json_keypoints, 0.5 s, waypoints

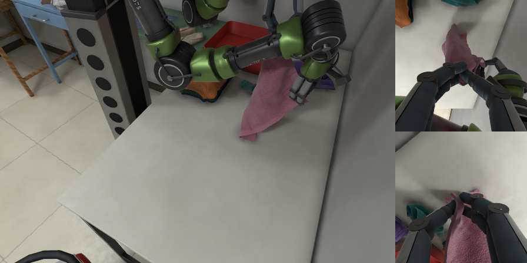R 565 -181 220, -5 2 -100, -63 -78 1, 0, tips 0 -9 146, 12 6 148, -12 5 148. L 469 -109 371, 15 -3 -99, 98 -15 15, 0, tips 0 6 146, 12 0 147, -12 -6 148. Base. Camera 398 -743 659, -15 64 -76, 97 23 0
{"right": {"points": [571.4, -184.2, 339.8, 571.6, -173.7, 219.8, 559.0, -189.2, 220.1], "thumb": [0.0, -9.3, 146.5], "index": [11.5, 5.7, 148.0], "middle": [-11.5, 5.0, 147.8]}, "left": {"points": [451.2, -105.6, 489.8, 478.7, -110.9, 372.6, 459.1, -107.9, 369.6], "thumb": [0.0, 5.8, 146.0], "index": [11.5, -0.2, 146.6], "middle": [-11.5, -6.3, 147.7]}, "base": [0.0, 0.0, 0.000]}

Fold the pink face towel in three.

{"right": {"points": [558.9, -246.3, 377.8, 576.3, -242.8, 258.7, 559.0, -252.6, 257.5], "thumb": [0.0, 5.0, 140.0], "index": [11.5, -6.2, 142.6], "middle": [-11.5, -5.7, 143.1]}, "left": {"points": [470.8, -113.7, 490.2, 502.9, -120.4, 374.3, 483.1, -116.7, 370.4], "thumb": [0.0, -7.7, 139.6], "index": [11.5, 8.1, 142.5], "middle": [-11.5, 5.9, 142.2]}, "base": [-0.2, 0.1, 0.000]}
